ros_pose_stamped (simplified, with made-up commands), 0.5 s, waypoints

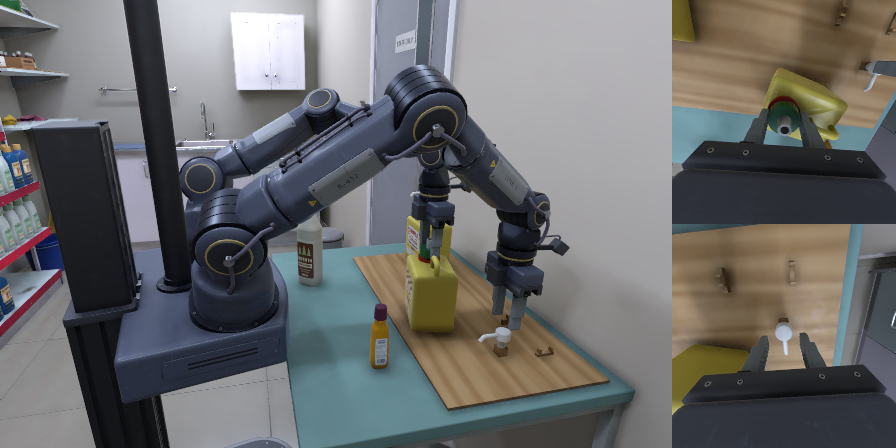R 562 -304 97, 0 0 -100, -19 -98 0, 44. L 515 -104 173, 0 0 -100, -14 -99 0, 43. Base. Camera -13 -802 522, 37 87 -32, 92 -39 0
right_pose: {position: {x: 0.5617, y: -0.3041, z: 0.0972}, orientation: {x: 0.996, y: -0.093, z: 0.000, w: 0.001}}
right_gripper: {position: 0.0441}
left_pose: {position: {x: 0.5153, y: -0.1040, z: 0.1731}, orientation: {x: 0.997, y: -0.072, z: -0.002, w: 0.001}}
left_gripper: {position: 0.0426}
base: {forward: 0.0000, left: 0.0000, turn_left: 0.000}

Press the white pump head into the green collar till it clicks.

right_pose: {position: {x: 0.5617, y: -0.3042, z: 0.0975}, orientation: {x: 0.996, y: -0.093, z: 0.000, w: 0.001}}
left_pose: {position: {x: 0.5155, y: -0.1046, z: 0.1712}, orientation: {x: 0.997, y: -0.079, z: -0.002, w: 0.001}}
left_gripper: {position: 0.0546}
